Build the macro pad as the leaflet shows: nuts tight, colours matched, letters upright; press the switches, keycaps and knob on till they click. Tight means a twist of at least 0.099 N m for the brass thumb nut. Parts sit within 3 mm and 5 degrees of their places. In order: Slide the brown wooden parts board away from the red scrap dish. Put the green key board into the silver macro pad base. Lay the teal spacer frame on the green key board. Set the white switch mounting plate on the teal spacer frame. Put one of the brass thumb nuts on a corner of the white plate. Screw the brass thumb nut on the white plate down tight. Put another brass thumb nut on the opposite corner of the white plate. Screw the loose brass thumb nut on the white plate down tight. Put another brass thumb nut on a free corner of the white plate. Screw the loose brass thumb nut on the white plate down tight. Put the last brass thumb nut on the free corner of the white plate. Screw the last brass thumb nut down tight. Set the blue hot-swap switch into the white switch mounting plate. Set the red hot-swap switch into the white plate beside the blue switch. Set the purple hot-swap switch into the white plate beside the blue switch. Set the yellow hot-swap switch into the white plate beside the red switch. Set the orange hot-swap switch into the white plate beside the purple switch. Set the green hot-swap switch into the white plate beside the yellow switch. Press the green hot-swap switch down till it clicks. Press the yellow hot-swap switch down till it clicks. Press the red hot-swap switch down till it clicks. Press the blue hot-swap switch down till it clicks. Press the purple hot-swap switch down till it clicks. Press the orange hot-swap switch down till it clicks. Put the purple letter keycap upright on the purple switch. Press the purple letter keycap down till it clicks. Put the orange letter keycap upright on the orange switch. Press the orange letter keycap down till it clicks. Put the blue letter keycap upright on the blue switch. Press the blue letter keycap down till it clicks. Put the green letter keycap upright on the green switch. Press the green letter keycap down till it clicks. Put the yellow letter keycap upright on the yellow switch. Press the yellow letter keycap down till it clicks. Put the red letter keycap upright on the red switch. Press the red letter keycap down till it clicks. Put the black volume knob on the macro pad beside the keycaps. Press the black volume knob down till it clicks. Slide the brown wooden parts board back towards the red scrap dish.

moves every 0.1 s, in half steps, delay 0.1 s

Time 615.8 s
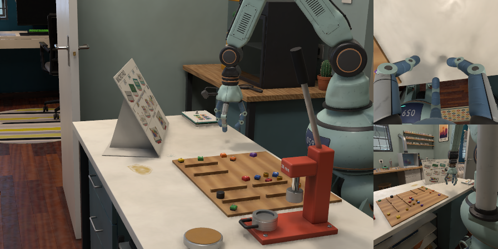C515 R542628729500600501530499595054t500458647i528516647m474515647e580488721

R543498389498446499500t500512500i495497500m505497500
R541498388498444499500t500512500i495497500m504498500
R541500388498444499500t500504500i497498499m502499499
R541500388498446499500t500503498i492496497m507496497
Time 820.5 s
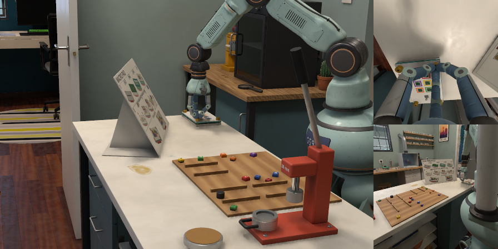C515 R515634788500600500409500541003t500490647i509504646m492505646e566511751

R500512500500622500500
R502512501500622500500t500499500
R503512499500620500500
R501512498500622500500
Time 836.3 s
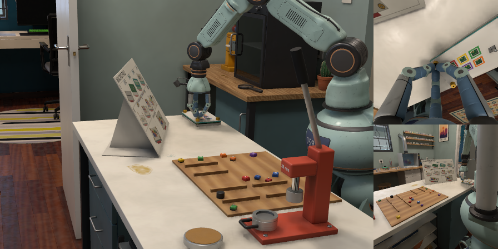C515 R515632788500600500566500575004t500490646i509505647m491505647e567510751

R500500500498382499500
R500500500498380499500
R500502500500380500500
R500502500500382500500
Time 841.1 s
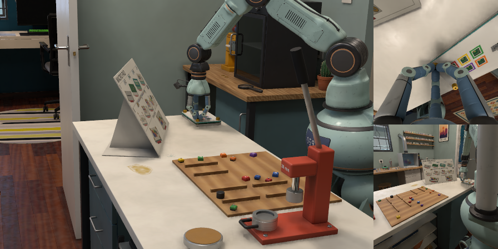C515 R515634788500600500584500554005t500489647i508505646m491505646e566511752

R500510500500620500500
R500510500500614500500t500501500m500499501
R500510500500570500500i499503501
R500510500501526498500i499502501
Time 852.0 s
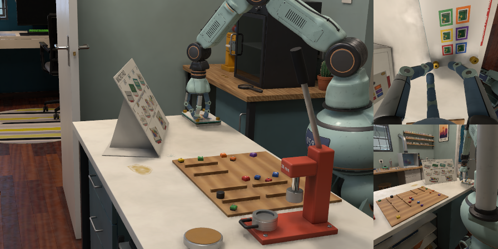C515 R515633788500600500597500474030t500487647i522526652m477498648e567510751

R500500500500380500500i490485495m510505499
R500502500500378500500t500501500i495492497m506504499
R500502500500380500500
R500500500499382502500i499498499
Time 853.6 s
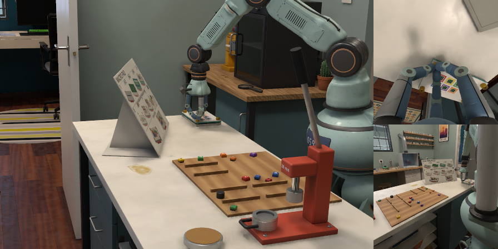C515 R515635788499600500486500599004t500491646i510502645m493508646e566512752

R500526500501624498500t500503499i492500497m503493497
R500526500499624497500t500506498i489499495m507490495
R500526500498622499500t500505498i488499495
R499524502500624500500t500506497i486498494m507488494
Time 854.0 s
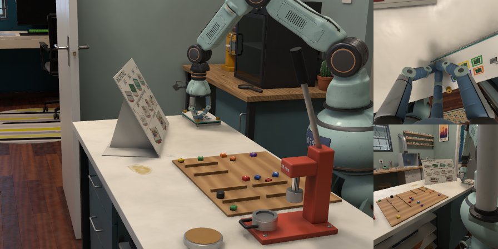C515 R515635787500600500569500573004t500493644i511500645m496510645e566512752

R501524503501624498500t500506497m506486493
R502524501499624497500i485500494
R503522502499614497500t500506497i484500493m505484494
R503522502499574497500t500507497i482499492m504483493
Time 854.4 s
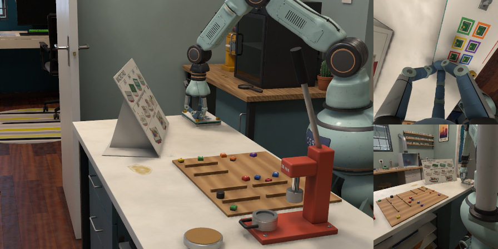C515 R514635787499600500600501491005t500495643i512497645m502514643e566512752

R506520502499530497500m503482493
Rt500507497i482499491m503482493
hold
Ri483498492m504484494
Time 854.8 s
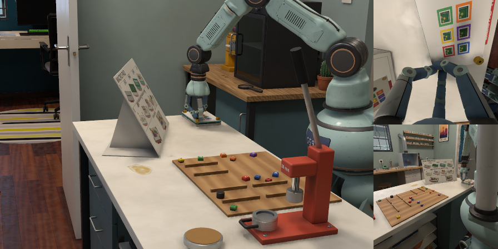C515 R514635788498600501592502460005t500495642i511496644m504514642e566512752

Rt500502500i488500495m500486497
Rt500492503i499506500m490492501
R506520502t500486504i506511502m481497504
R506520502t500484505i507511503m478499505
Rt500482507i507512504m476499506
Rt500481508i504509502m483500503
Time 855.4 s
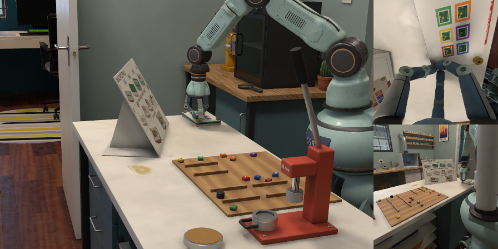C515 R515636788499600500592501460009t500492641i515503645m493512644e566512752

Rt500479509i501504501m495498501
R501514503t500477509i499501500m501498500
R501496503t500475509m504498499
R500476500t500471509i501500499m501500499
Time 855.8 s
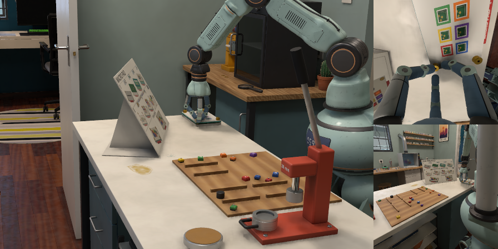C515 R515636787499600500592501460020t500490641i518511647m480511647e566512752

R503458488500496500500t500498500
R509460468500492500500t500510498i501501500
R517474437500486500500t500513497m500501500
R524488408498478499500
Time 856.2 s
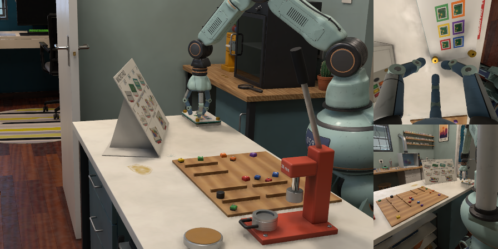C515 R516629784499600500593501463033t500470649i519510646m481510646e569506749

R528494390499472497500
R531498382501468498500
R533498379500464500500
R534498377498460499500
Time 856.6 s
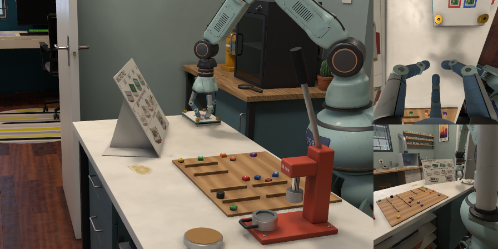C515 R521627762500600501598500482028t500478647i519511647m481511646e572498736

R533500379498458499500
R532500380498456499500
R532498380498456499500
R532498376498452499500
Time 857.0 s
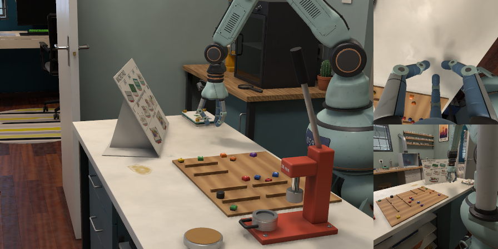C515 R529627735500600501599500513028t500478647i519511647m481511646e575491722

R532500376498452499500
R533500379498452499500
R534500377498452499500
R531498377498452499500
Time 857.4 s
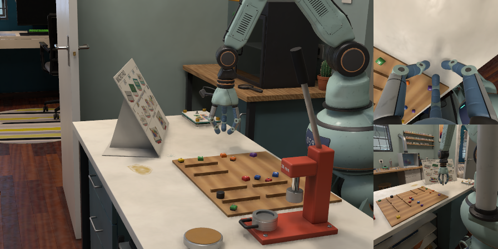C515 R536627708500600501588500547028t500478647i519511647m481511646e579488709

R530498379497454498500
R530498379497456498500
R530498379498458499500
R530500379497458501500
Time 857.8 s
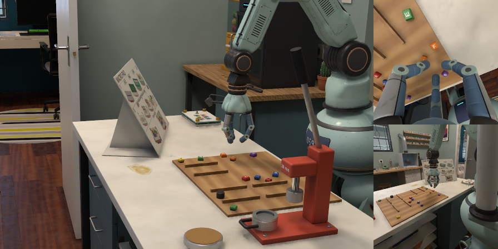C515 R543626682500600501566499575028t500478647i519511647m481511646e583488697

R530500379497462501500
R529500378498464499500
R528500387498470499500
R524504399498476499500
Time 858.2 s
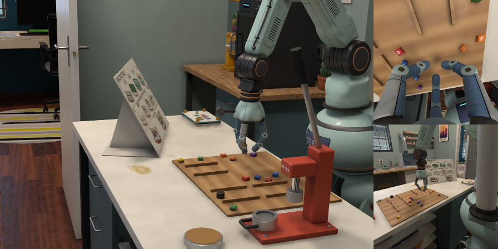C515 R550626655499600501541500591028t500478647i519511647m481511646e587489684

R519516419498482499500
R515528440498486499500
R507532467498492499500
R501530487498496499500
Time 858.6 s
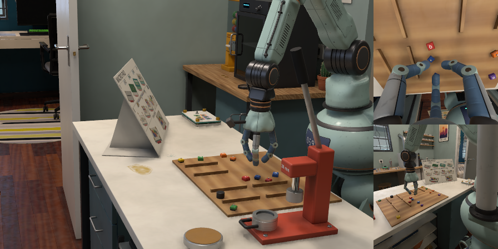C515 R555629637500600501527499596028t500478647i519511647m481511646e588494674

R501518498
hold
R500500500
hold
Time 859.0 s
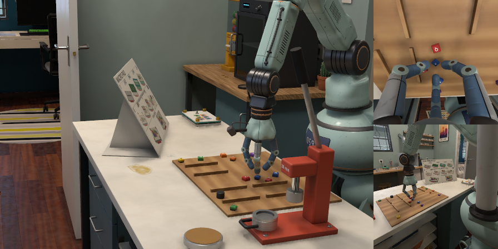C515 R555633635500600500525500597028t500478647i519511647m481511646e586497671

hold
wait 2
R500512500500498500500
R500522500500496500500
R500524500
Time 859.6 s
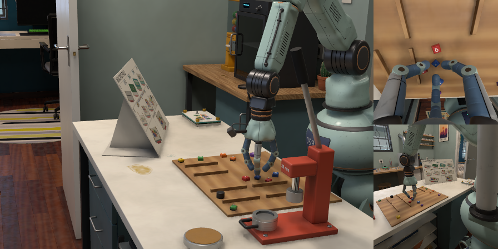C515 R555635635500600500524500597028t500478647i519511647m481511646e585498671

R500520500
R500516500
R500510500
R500506500
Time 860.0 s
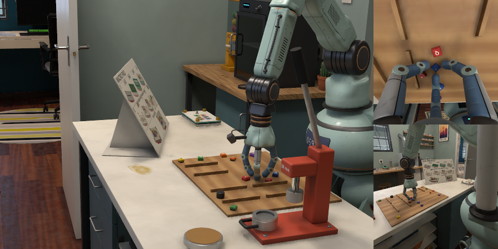C515 R555639635500600500523500597028t500478647i519511647m481511646e584501669

hold
hold
Rt500505500i496497500m504498500
hold
Rt500505500i495497500m504498500
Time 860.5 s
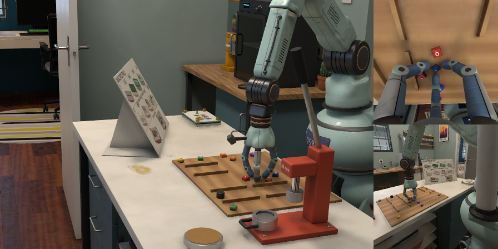C515 R555639635500600500523500597027t500479647i518511647m482511646e583501669

Rt500505500i495497500m504497500
Rt500505500i495497500m504497500
Rt500505500i497499500m504497500
Rt500503498i495498497m504498498
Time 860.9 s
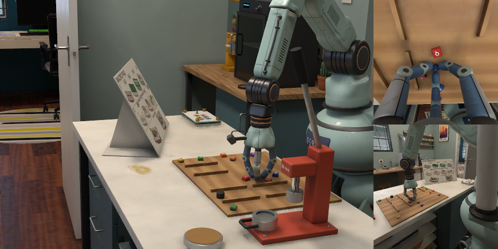C515 R555639635500600500523500597016t500485647i514508647m486508647e583501669

Ri495497497
Ri495497497m504498497
Ri496498498
hold
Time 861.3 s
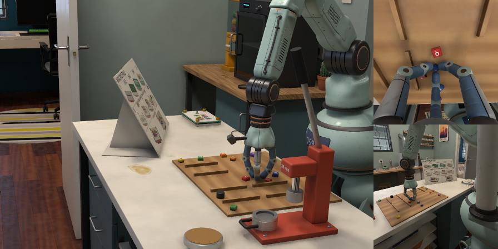C515 R555639635500600500523500597015t500485646i513507647m486508647e583501669

hold
R500494500
R499486502
R500468504
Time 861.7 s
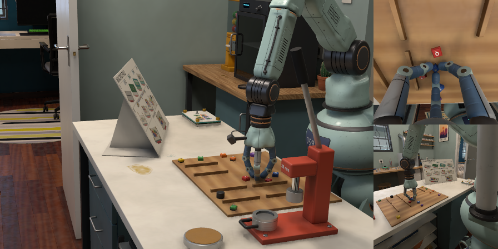C515 R555639635500600500523500597015t500485646i513507647m486508646e584501669

R499452513500498500500
R492452545500494500500
R487462580500492500500
R482478605500490500500
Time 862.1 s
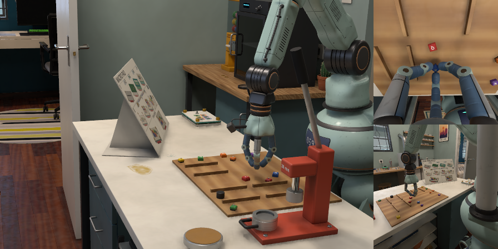C515 R554630640500600500521500598015t500485646i513507647m486508646e587494675

R481492618501488498500
R479500622501486498500
R479500622502484501500
R479498625502482501500
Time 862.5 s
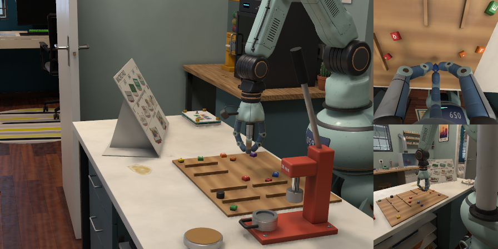C515 R550627664500600499513501599015t500485646i513507647m486508646e586489688

R479498622500482500500
R479500625501480498500
R478498626503480499500
R476498625502480501500
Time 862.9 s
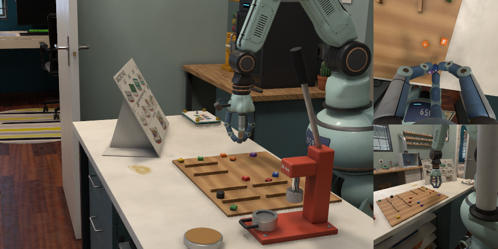C515 R545627691500600499499501600015t500485646i513507647m486508646e583486702

R478498624502480501500
R478500624502478501500
R476500625502478501500
R478498624503480499500
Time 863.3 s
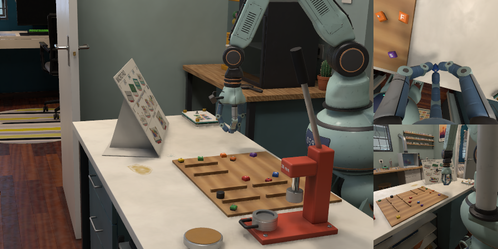C515 R541626719500600499483501599015t500485646i513507647m486508646e581487715

R478498626503480499500
R478500624502480501500
R476500625502480501500
R478498624503482499500
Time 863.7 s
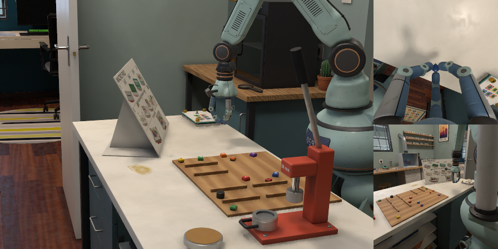C515 R536626746500600499469501595015t500485646i513507647m486508646e579490728

R478498624503482499500
R476500625502484501500
R476500625502484501500
R479500615503486499500
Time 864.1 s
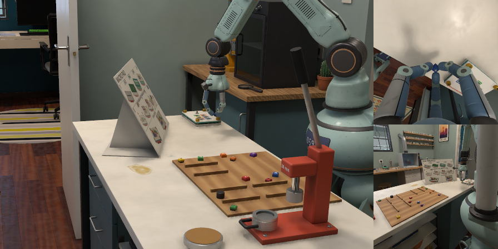C515 R531626773500600499456501590015t500485646i513507647m486508646e576495742

R483504601503490499500
R486516581500492500500
R488526559
R492532535502496501500
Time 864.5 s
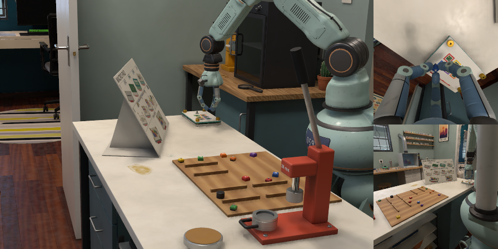C515 R527627795500600499449501586015t500485646i513507647m486508646e574504754

R499530513
R501518503
hold
hold
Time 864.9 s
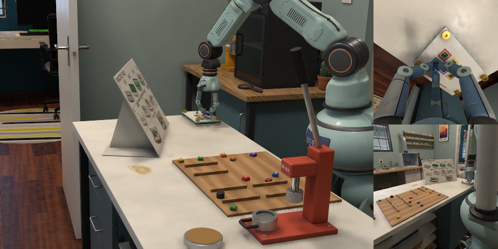C515 R526633800500600500447500585015t500485646i513507647m486508646e572509758

hold
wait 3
R500506500
R500512500
R500514500
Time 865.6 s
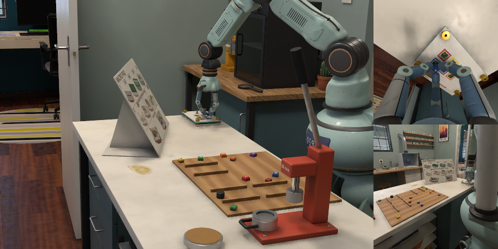C515 R526633800500600500447500585015t500485646i513507647m486508646e572509758

R500514500
hold
R497504501
R498502499
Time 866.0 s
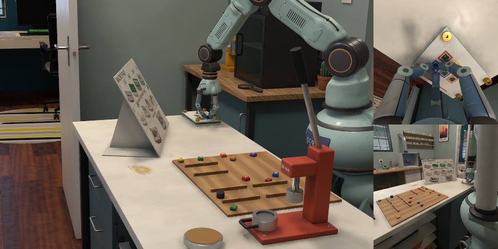C515 R526636800500600500447500585015t500485646i513507647m486508646e571511759

R501502498
R502500501
hold
hold
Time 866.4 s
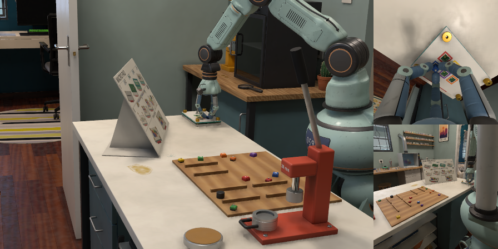C515 R526636800500600500447500585015t500485646i513507647m486508646e571511759

Rt500502499i497498498
Rt500501500i499499500m501499500
Rt500499500i501501500m499501500
Rt500497500i503502500m497502500
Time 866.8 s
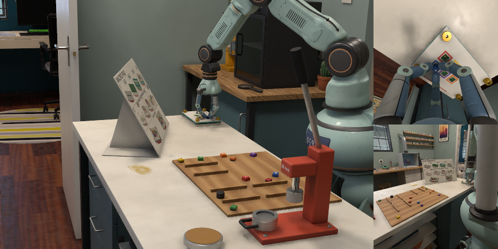C515 R526636800500600500447500585016t500484647i514507647m486508647e571511759

Rt500497500
hold
Ri502501500
Rt500499500
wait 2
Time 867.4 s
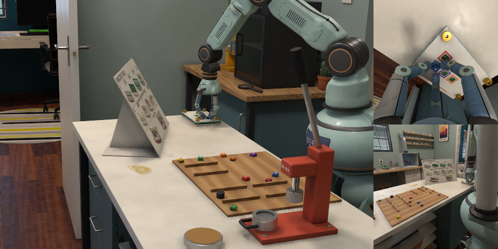C515 R526636800500600500447500585023t500481647i517509647m483510646e571511759

hold
R500492500
R501482498t500497500i502501500m498501500
R501468491
R505462477500498500500t500498500i502501500
R510466447500496500500
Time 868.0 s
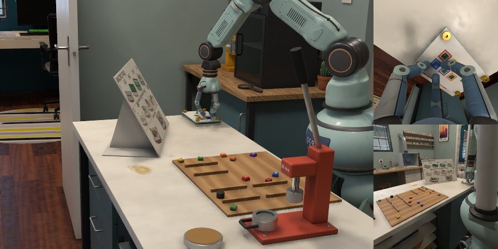C515 R527633799500600500447500585026t500479647i518510647m482511646e572508758

R518480416500494500500
R522490395500492500500
R524496385498492499500
R524498382498492499500
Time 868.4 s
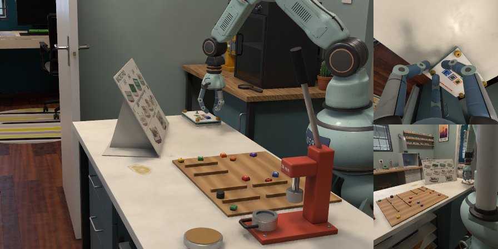C515 R530627783499600501444499583028t500478647i519511647m481511647e575499747

R524498382498490499500
R525498380498488499500
R525498380498488499500
R524498385500488500500
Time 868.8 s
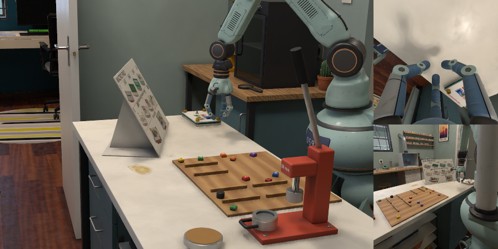C515 R535627757500600500438500578028t500478647i519511647m481511647e578491734

R525500383500486500500
R525500383498486499500
R523498384498488499500
R524498382497488501500
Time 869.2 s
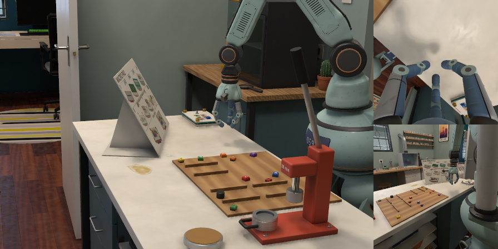C515 R541627731500600501430499572028t500478647i519511647m481511647e580487720

R524498385497486501500
R523498384498486499500
R523500384498486499500
R524500382498486499500
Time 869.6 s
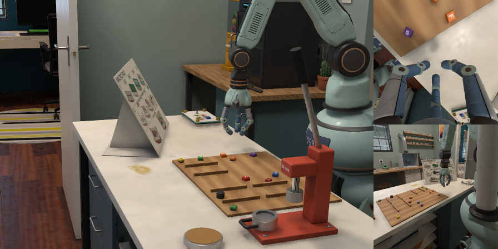C515 R546626706500600501424499565028t500478647i519511647m481511647e584485708

R523498379498486499500
R523498379498486499500
R524500382498488499500
R523500384497490501500
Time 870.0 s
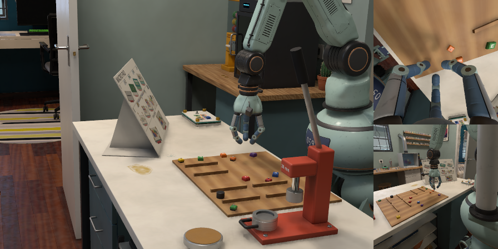C515 R552626680500600501417499556028t500478647i519511647m481511647e587485695

R523498384498490499500
R521498383498490499500
R522500381498490499500
R520502392498490499500
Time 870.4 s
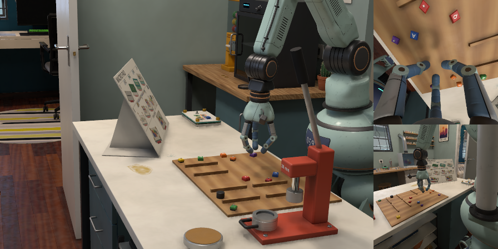C515 R557626654500600501413499549028t500478647i519511647m481511647e590488683

R517506407497492501500
R513516425
R511528445498498499500
R505532470498498499500
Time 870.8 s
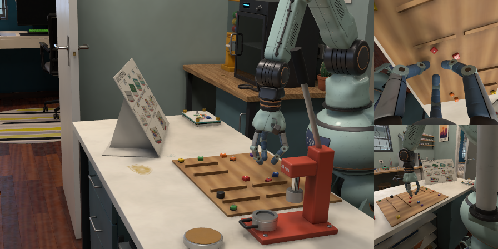C515 R561627634499600501410499544028t500478647i519511647m481511647e591493673

R500528488
R500516500
R500506500
R500500500
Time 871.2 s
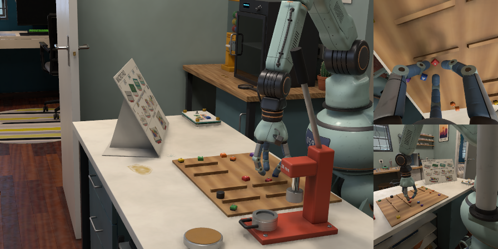C515 R562633630500600500410500544028t500478647i519511647m481511647e589497668

hold
hold
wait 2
R500504500500518500500
R501508498500534500500
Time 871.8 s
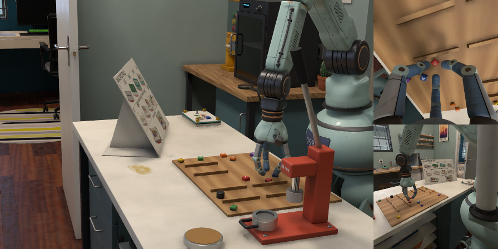C515 R562633630500600500411500545028t500478647i519511647m481511647e589497668

R501510498500536500500
R501510498500528500500
R501512498500514500500
R500514500500504500500
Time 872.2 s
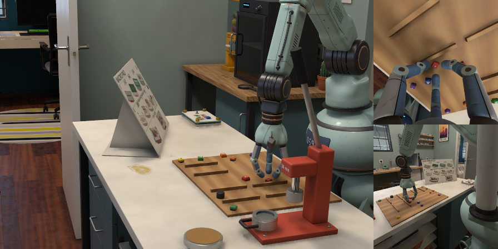C515 R562635629500600500424500564028t500478647i519511647m481511647e589498667

R500510500
R497508501
R492504505
R485504512
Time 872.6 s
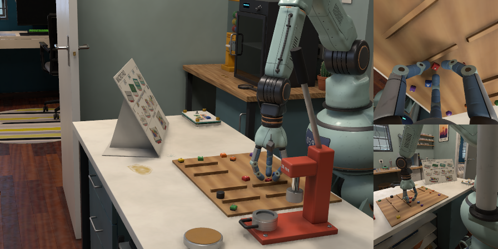C515 R562637629500600500424500565028t500478647i519511647m481511647e588500666

R483504515
R484504514
R488500511
R489498510
